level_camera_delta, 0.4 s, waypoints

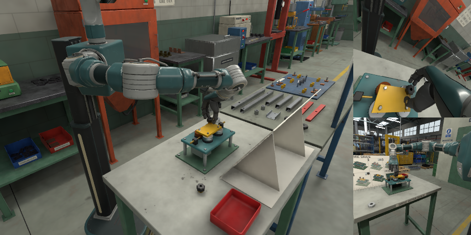R 128 421 792, -1 100 0, -40 0 92, 37, tips 15 21 124, 24 72 125, 7 73 125, -10 40 63, -22 40 58. Base. Camera 566, -1 46 89, 100 3 0

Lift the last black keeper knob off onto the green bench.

R499499502500601501500t500500500i500500500m500500499r500500503l501500500 B500500501
